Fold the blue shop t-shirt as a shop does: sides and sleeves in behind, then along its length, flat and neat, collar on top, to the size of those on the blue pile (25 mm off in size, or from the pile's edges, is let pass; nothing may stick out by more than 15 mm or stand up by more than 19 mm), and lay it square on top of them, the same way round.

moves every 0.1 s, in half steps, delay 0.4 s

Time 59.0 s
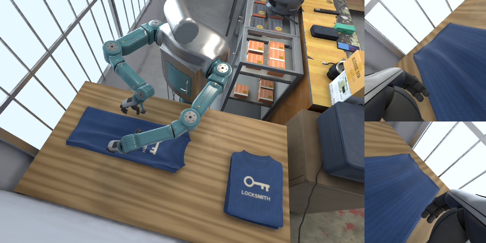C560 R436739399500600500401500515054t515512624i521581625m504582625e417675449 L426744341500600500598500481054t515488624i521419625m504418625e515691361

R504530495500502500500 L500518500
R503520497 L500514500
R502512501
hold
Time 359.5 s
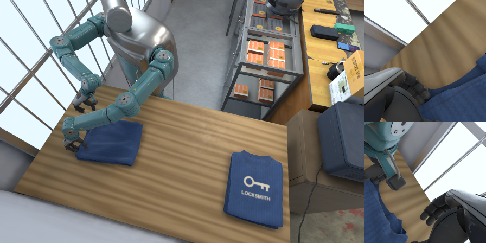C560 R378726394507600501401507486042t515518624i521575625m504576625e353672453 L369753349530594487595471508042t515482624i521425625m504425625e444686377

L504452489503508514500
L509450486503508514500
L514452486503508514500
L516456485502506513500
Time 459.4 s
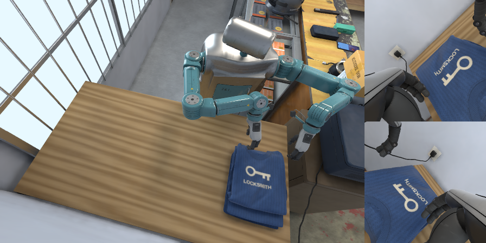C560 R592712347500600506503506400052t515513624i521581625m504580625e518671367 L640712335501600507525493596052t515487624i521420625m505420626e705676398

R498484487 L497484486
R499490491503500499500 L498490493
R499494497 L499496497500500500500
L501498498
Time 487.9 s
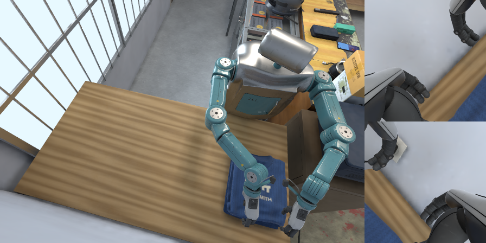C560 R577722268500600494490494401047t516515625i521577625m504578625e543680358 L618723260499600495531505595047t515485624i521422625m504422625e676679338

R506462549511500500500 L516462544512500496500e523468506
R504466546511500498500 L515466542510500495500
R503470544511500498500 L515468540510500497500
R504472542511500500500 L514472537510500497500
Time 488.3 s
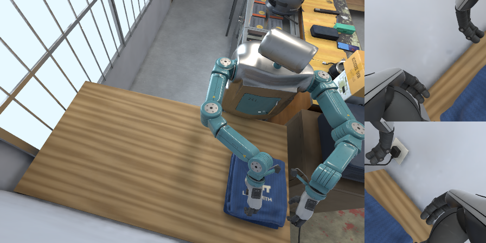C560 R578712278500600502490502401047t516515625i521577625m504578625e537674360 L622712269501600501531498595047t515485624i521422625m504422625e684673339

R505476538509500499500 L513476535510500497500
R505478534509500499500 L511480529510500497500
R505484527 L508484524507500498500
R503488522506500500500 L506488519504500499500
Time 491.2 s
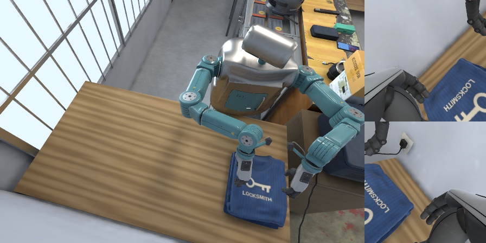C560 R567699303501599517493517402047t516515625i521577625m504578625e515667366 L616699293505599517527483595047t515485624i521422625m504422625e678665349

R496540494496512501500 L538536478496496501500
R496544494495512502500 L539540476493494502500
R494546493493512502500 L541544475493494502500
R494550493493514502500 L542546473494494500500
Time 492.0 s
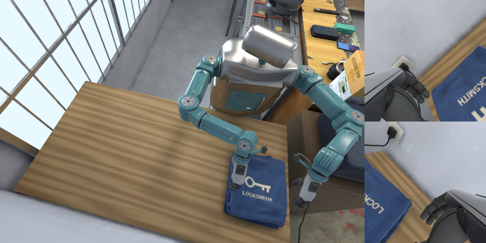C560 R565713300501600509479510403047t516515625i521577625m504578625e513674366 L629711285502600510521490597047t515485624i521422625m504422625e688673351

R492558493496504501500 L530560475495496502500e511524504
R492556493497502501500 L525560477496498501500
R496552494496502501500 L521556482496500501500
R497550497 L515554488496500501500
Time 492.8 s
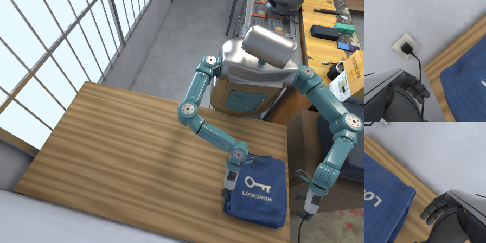C560 R563737297501600501467501406047t516515625i521577625m504578625e513686366 L644735274500600502515498599047t515485624i521422625m504422625e694685353

R502514501 L496516501
R503506499
R505502498 L496502501
R508500496 L491500501
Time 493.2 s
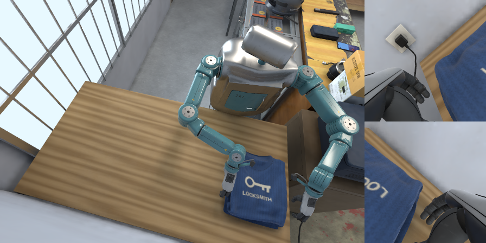C560 R563745297500600500467500406047t516515625i521577625m504578625e514690366 L645745273500600500515500599047t515485624i521422625m504422625e694690354

R511500498 L488500504
R514500497 L488498504
R516498497 L486498503
R514500497 L487500502
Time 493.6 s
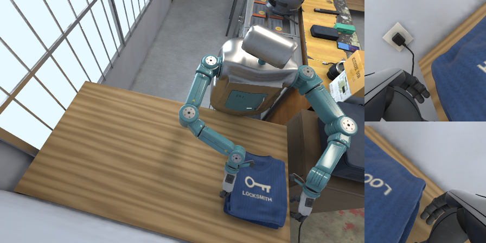C560 R564747296500600500467500406047t516515625i521577625m504578625e515691366 L644747273500600500515500599047t515485624i521422625m504422625e693691354

R512500496 L489500502
R510500497e510492497 L492500504
R507500498 L495500502
L497500501
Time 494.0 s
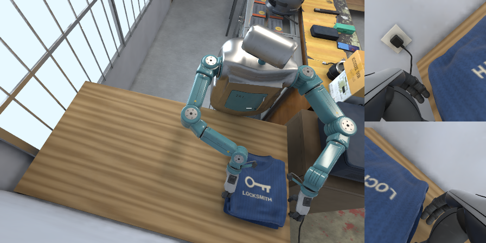C560 R566747296500600500467500406047t516515625i521577625m504578625e517692365 L641747274500600500515500599047t515485624i521422625m504422625e692691353

hold
hold
hold
Rt500501499
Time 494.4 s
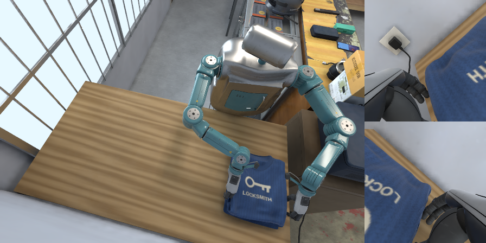C560 R568747295500600500467500406047t515515625i521577625m504578625e519691364 L639747274500600500515500599047t515485624i521422625m504422625e691691353

hold
hold
R502498501
Rt500499500
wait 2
R496500501 L505498498
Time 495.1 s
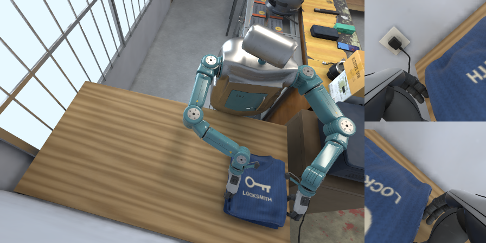C560 R569747295500600500467500406046t515516624i521577625m504578625e519691364 L639747274500600500515500599047t515485624i521422625m504422625e691691353

R491498501 L511496498
R484496503 L517494495
R479490505 L521490495
R479482505500496500500 L518480496500502500500
R486472503500494500500 L511470498500506500500
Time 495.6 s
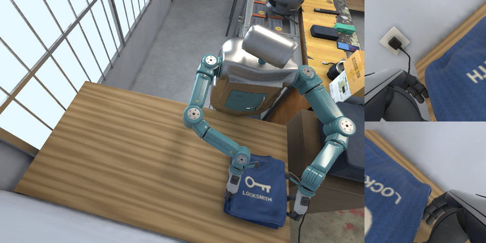C560 R569747295500600500467500406047t515516624i521577625m504578625e519691364 L640747274500600500515500599047t515485624i521422625m504422625e691691353

R500464500500494500500 L499462502500508500500e506476500
R511458498500492500500 L488456504500508500500
R521458495500490500500 L476458506500510500500
R529464496500488500500 L466464507500514500500
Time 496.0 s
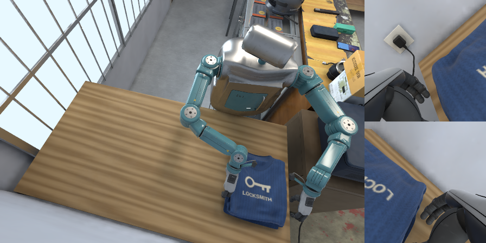C560 R565744296500600500468500405047t515516624i521577625m504578625e515690366 L643744273500600500515500599047t515485624i521422625m504422625e693690354

R536474494500486500500 L461478509500516500500
R541486494500486500500 L458488510500516500500
R543496494500486500500 L456498510500516500500
R544504495500486500500 L456504510500516500500
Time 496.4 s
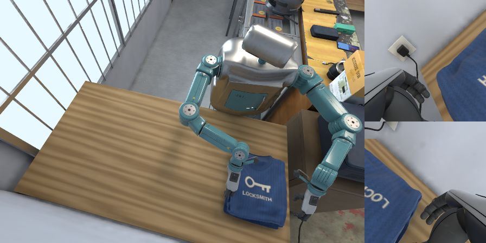C560 R566736296500600500473500404047t515516624i521577625m504578625e515686366 L641735274500600500521500598047t515485624i521422625m504422625e694685354

R543510494500486500500e529498491 L458510510502514501500
R538512495500488500500 L460514511502512501500
R536512496500490500500 L462514510500510500500
R531514496500492500500 L468514507500510500500
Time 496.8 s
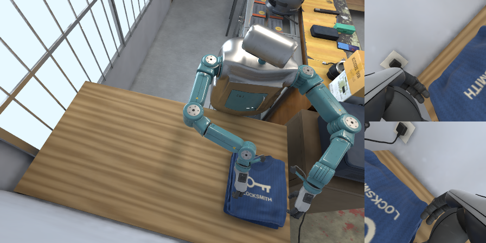C560 R575732294500600500483500401047t515516624i521577625m504578625e520684364 L632732276500600500533500594047t515485624i521422625m504422625e690684352

R525512496500494500500 L475512506499508502500
R522510497500496500500 L479510505499506502500
R516508497500496500500 L486506503500504500500
R510506497 L491506501
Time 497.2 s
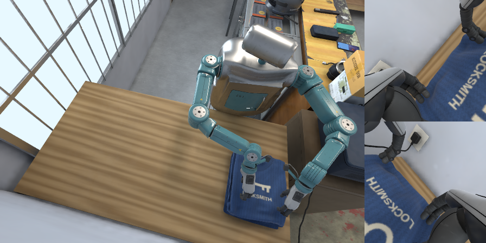C560 R583735293500600500493500400047t515516624i521577625m504578625e526685362 L624735278500600500542500591047t515485624i521422625m504422625e686686351

R503508499 L496508501
R500512500 L499512502
R500518500 L500518500e502502501
R500524500 L500526500e500504500
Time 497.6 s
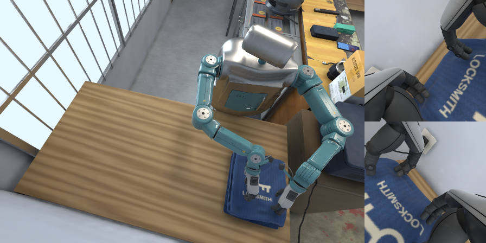C560 R588737293500600500496500400047t515516624i521577625m504578625e530686361 L619737279500600500546500589047t515485624i521422625m504422625e684687350

R500528500 L500528500
R500526500 L500526500
R500520500 L500520500
R500516500 L500516500
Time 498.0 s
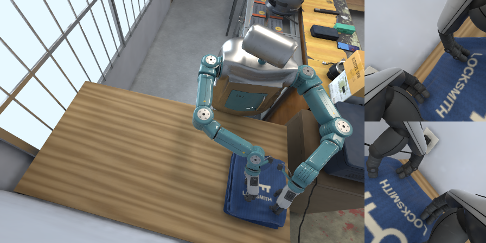C560 R588739293500600500497500400047t515516624i521577625m504578625e530688361 L619740279500600500546500589047t515485624i521422625m504422625e684688350

Lm500499500
Rt499500501
Ri500501500
Lm500498501
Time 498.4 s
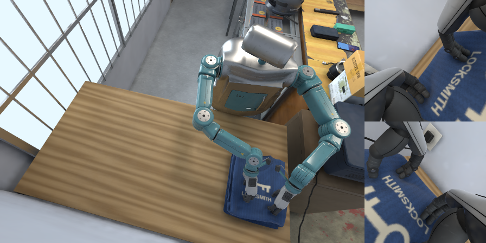C560 R589744293500600500497500400047t515516624i521577625m504577625e531690362 L619745279500600500546500589047t515485624i521423625m504423625e683690350

Rm499501500 Lt500499500i501499500
hold
Ri500500501
R498502499 L501502498
R498498499 L501496498
R498490499t500500499m500501500 L500486500
R500478500i500501500 L500474500
R500464500m501501501 L500462500
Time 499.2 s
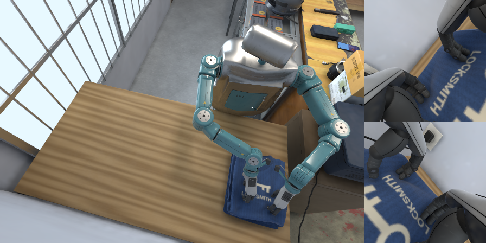C560 R589745293500600500497500400047t515516625i521578625m504578625e531691362 L619745279500600500546500589046t515484624i522422625m504422625e683691350

R500454500m501500500e496470499 L500452500i499500500m500501500
R499448502i500500499 L502446501
R499446504503502499500m500499500 L503442503503498499500
R498444506505502498500 L505442508505494498500
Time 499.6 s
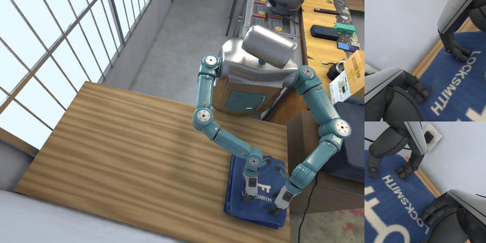C560 R588743292500600500497500400047t515516624i521578626m504578625e531690361 L619742279500600500546500589047t515484624i522422625m504421626e683689350

R496442511509502499500 L506440513508492496500
R495442515508502501500 L510440519508492496500t500501500
R495442519508504501500 L513442524508492496500e509462503
R494444523508504501500 L518446526508492496500e511462504
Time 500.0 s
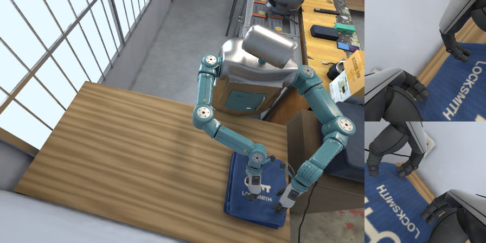C560 R588732293500600501496501400047t515516624i521578625m504578625e530684361 L619731279500600501546499589046t515484624i521422625m504422626e684684350

R493446525509504499500 L519448528508492496500e514468507
R493450525509502499500 L519450530508494496500e517472511
R492454527506502500500 L518454532507494498500
R492458527506502500500 L519460530507494498500
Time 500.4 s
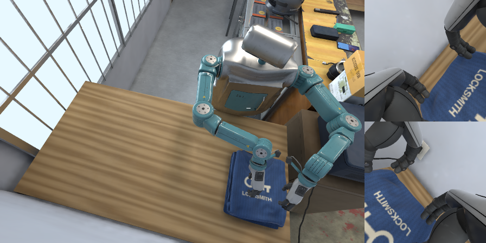C560 R587720296500600507494507400047t515516624i521578625m504578625e529677361 L621719283502600506540494591047t515484624i521422625m504422626e685677350

R493462525506504500500e492474505 L518464528507494498500
R494466521506502500500e493472506 L514470524505494498500
R496472518506502500500e496482505 L513474522505496498500
R495478513 L509480516505496498500
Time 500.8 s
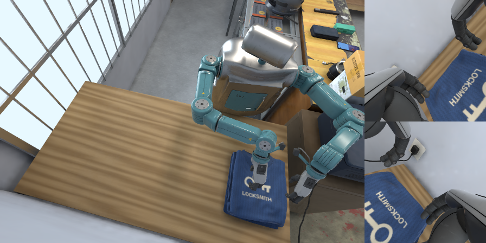C560 R586709302501599512492512401047t515516624i521578625m504578625e528671362 L625708290504599511535488593047t515484624i521422625m504422626e689671352

R497486509 L507488509
R498492506 L504494506
hold
hold
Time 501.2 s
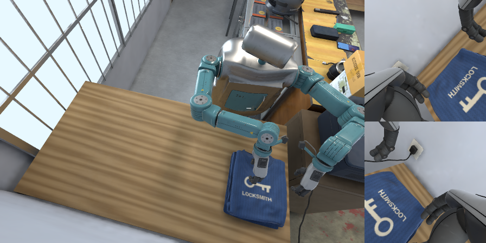C560 R585701307502599516490516402047t515516624i521578625m504578625e526666363 L629701296505599515531484594047t515484624i521422625m504422626e691667353

hold
R501502504503500499500 L499500504
R502502511 L500500511
R502502518503500499500 L504502518503498499500
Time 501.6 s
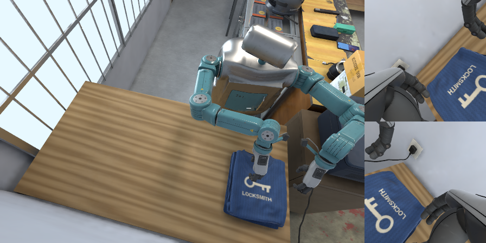C560 R584699309501599517490517402047t515516624i521578625m504578625e526666363 L630699297505598517530483594047t515484624i521422625m504422626e692666354

R503502527504498501500 L506502525504498499500
R503502533504498499500 L505502534504498499500
R505502538504498499500 L505502538505498498500
R506502541506498500500 L506502541507498498500
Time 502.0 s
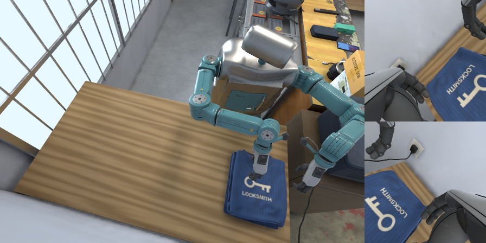C560 R584699310502598518490518402047t515516624i521578625m504578625e525666363 L630699299505598517530482594047t515484624i521422625m504422626e693666354

R506502543508498501500 L506502543507498498500
R506502543507498498500 L506504541505500498500
R505504540506498500500 L505502540505500498500e514494509
R504504536506498500500 L504502536505498498500e514494509
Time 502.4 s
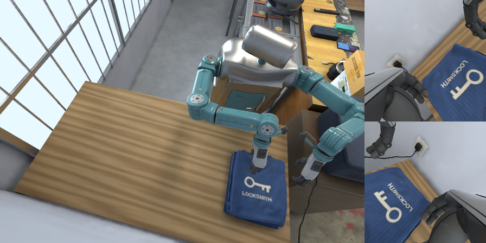C560 R585700318502598521492521403047t515516624i521578625m504578625e523666364 L631700306506598520528479594047t515484624i521422625m504422626e696666356

R504502529 L506502530504498499500e512494509
R503502520503500499500 L503502520504498499500
R502500513503500499500 L502500513
R502500507
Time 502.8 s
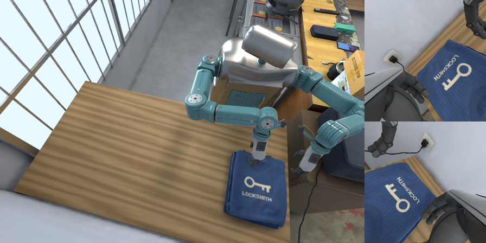C560 R586700326502597525493525404047t515516624i521578625m504578625e521667364 L632700315507597524527475593047t515484624i521422625m504422626e699666357

hold
hold
hold
R498502495t500502501i500498501m500497500
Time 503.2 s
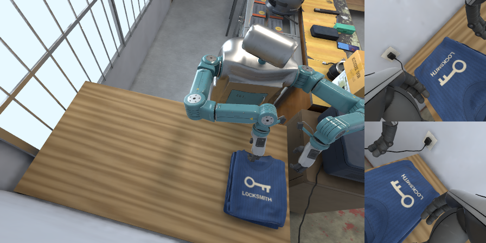C560 R587701331502596527493527404047t515516624i521578625m504578625e521667364 L633700320507596526526473593047t515484624i521422625m504422626e701665359

R496504488497500501500t500508501i500492501m500491500
R494508476496502501500t500511500i500488500m500488500
R491512467496502501500t500504499i500496499m500498499
R488516457494504500500t501516496i500489497m500494498e498504499
R487520448491504501500t500503500i500496500m500497500e501506498
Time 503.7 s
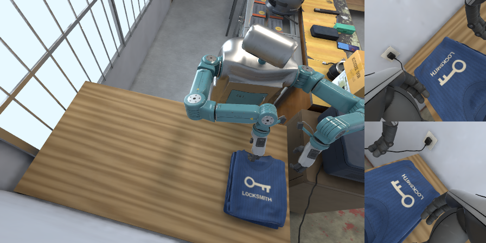C560 R587701330502596527494528404046t515516624i521578625m504577625e521667364 L633700320507596526526473593047t515484624i521422625m504422626e701665359

R485522441491504501500i500498501e503510497
R485526437489504502500t500501500i500499500m500499500e505510498
R484530432489506502500t502518494i499488496m500494498
R483534430489506502500t500502500i500498500m500499500
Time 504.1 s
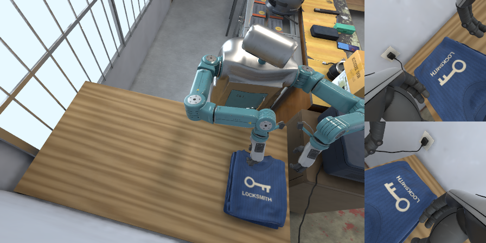C560 R585703324502597524492524403026t515527623i521567625m504569625e521668364 L633701319507596526526473593047t515484624i521422625m504422626e701665359

R481538429487504502500t501507498i500495499m500497499
R479540429487504502500t499490503i501507502m500503501
R480544431487506500500t499492502
R484548434487506500500
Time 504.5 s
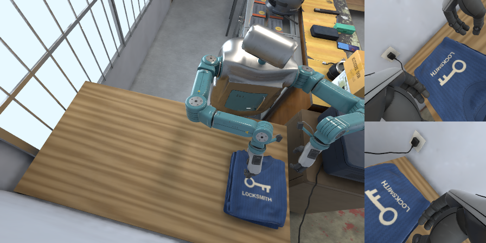C560 R582709310501599517488517402013t516535622i521561624m504564624e522670363 L633700320507596526526473593047t515484624i521422625m504422626e701665359

R484550439489504500500
R485550443491504501500
R485548448493504502500
R487544455
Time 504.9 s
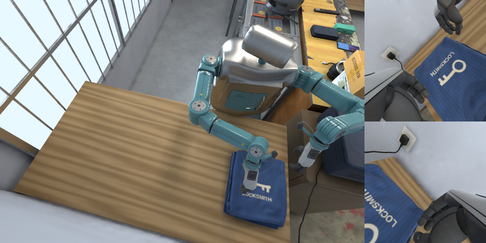C560 R578717294501600509484509402016t515533623i521563625m504564625e525676362 L633700319507596526526473593047t515484624i521422625m504422626e701665359

R490538462496502501500
R492532469496502501500
R493524478496502501500
R497516486
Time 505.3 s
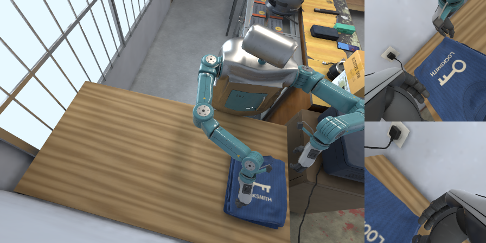C560 R574728282500600503481503402020t515529624i522564625m504565625e531682361 L633700319507596526526473593047t515484624i521422625m504422626e701665359

R498512493
R501514498
R500522500
R500530500
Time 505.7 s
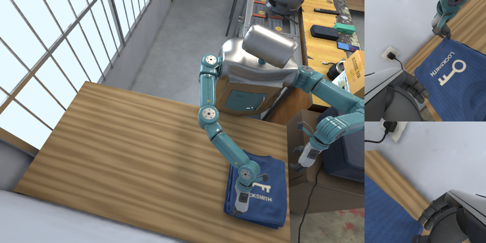C560 R572735275500600501480501402020t515529624i522564625m504565625e537685360 L633700319507596526526473593047t515484624i521422625m504422626e701665359

R500532500e502510501
R500530500
R500524500
R500518500
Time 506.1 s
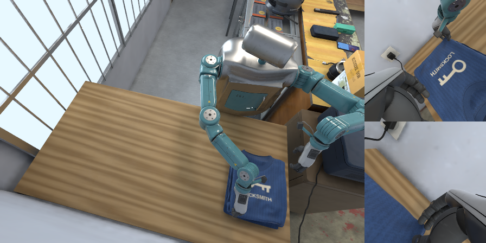C560 R572738274500600500480500402020t515529624i522564625m504565625e538687361 L633700319507596526526473593047t515484624i521422625m504422626e701665359

R500510500
hold
Ri499500500
hold
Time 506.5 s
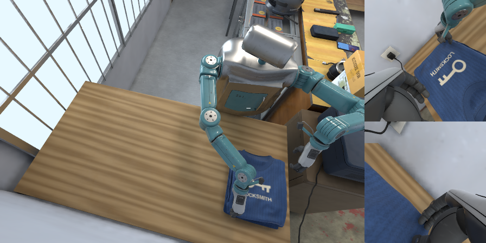C560 R572744274500600500479500402020t515529624i522564625m504565625e539690361 L633700319507596526526473593047t515484624i521422625m504422626e701665359

Rt501499501
hold
Rt501498501i500502501m500501501
R500498500t501492500i500508501m499507501
R500494500t501484499i500515500m499515500
R500482500t501477499i500522499m499522499
R501470498t501475498i500519498m500518499
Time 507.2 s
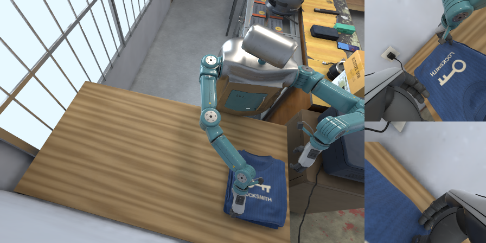C560 R572745274500600500480500402021t515529625i521564625m504565625e539690361 L633700320507596526526473593047t515484624i521422625m504422626e701665359

R500458500t500485499i500510499m501507500
R501450503t499499500i500501500
R501442509502500501500t499506501i500497501m500498500
R503440514504496499500
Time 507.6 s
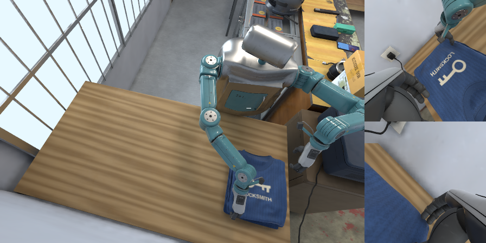C560 R572743274500600500480500402057t516511624i521583625m503583625e539689361 L633701319507596526526473593047t515484624i521422625m504422626e701665359

R504438523505494498500m500499500
R507440534507494498500e471462502
R508442543507496498500t500501500
R511444551507496498500
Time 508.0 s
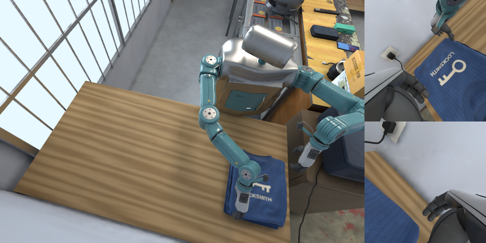C560 R572732275500600501480501402066t515506624i521587625m504586625e537684360 L633700319507596526526473593047t515484624i521422625m504422626e701665359

R512448555509494499500
R512452560509494499500
R512456560509494499500
R512458560511494500500
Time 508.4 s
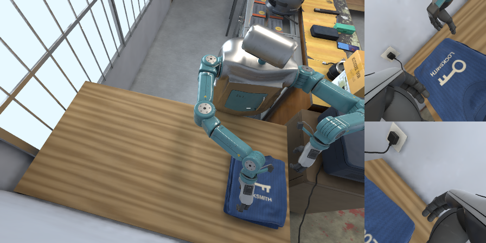C560 R574719283501600505484505401063t515508624i521586625m504586625e531677361 L633700319507596526526473593047t515484624i521422625m504422626e701665359

R511462557511496500500
R511468553509496499500
R510472548509496499500e486478508
R510474544509496499500
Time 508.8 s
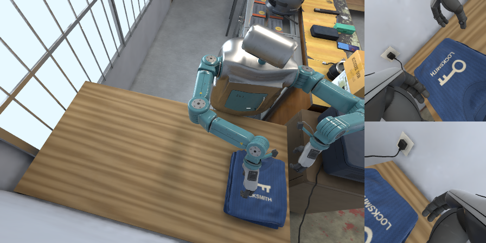C560 R576709296501599511488511401063t515508624i521586625m504586625e524672363 L633700319507596526526473593047t515484624i521422625m504422626e701665359

R507478539506496500500
R505482532504498499500
R504486523504498499500
R503492516
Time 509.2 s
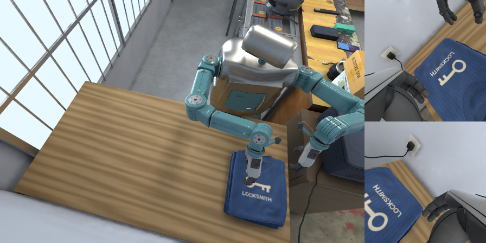C560 R579702308502599517491517402063t515508624i521586625m504586625e521668364 L633700319507596526526473593047t515484624i521422625m504422626e701665359

R504496508
hold
hold
R500500500
